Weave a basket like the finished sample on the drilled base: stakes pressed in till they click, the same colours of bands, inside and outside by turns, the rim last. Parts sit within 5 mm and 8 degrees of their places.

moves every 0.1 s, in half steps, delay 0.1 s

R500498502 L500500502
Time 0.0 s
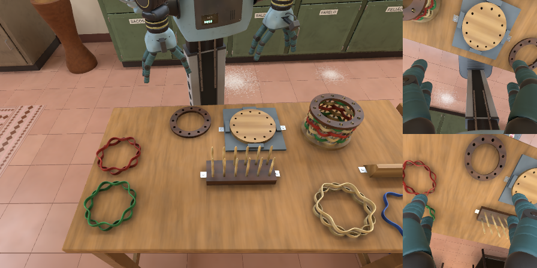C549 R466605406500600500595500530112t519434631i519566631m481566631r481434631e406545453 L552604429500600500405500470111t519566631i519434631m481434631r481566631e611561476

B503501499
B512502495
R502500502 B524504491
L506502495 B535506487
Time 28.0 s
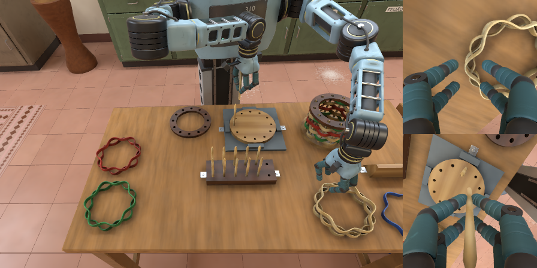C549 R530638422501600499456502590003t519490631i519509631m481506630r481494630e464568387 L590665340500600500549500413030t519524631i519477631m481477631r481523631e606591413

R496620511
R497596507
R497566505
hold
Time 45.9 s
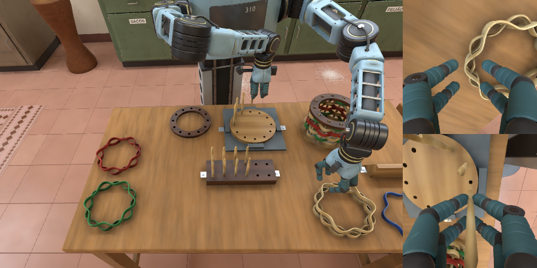C549 R546656431500600499501501600003t519492631i519510631m481506630r481494630e488572390 L590665340500600500549500413030t519524631i519477631m481477631r481523631e606591413

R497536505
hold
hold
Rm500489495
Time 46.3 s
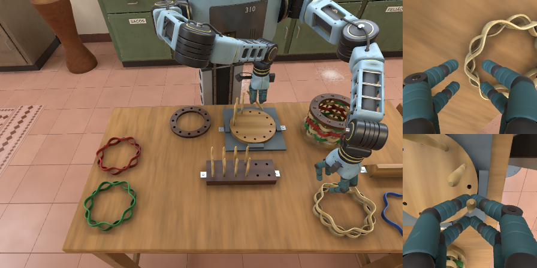C549 R546662432500600500501500600000t519496629i519504628m481506630r481494630e490576390 L590665340500600500549500413030t519524631i519477631m481477631r481523631e606591413

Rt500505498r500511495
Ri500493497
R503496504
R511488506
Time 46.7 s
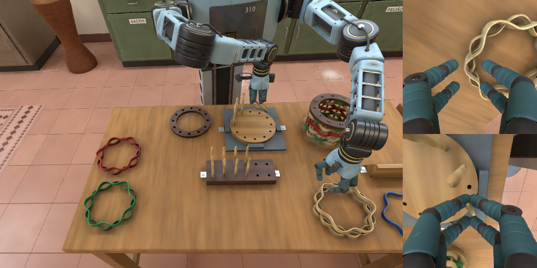C549 R546662431500600500500500600000t519495630i519506629m481506630r481494630e490576390 L590665340500600500549500413030t519524631i519477631m481477631r481523631e606591413

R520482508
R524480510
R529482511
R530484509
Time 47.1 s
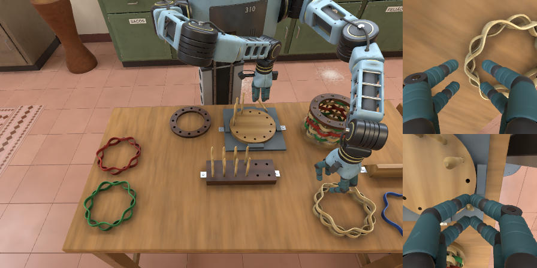C549 R549659432500600500500500600000t519495630i519506629m481506630r481494630e492576391 L590665340500600500549500413030t519524631i519477631m481477631r481523631e606591413

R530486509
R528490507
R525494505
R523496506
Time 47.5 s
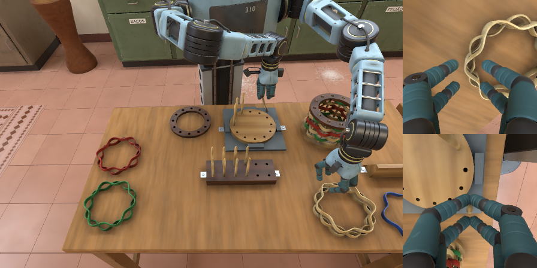C549 R555657433500600500500500600000t519495630i519506629m481506630r481494630e496576393 L590665340500600500549500413030t519524631i519477631m481477631r481523631e606591413

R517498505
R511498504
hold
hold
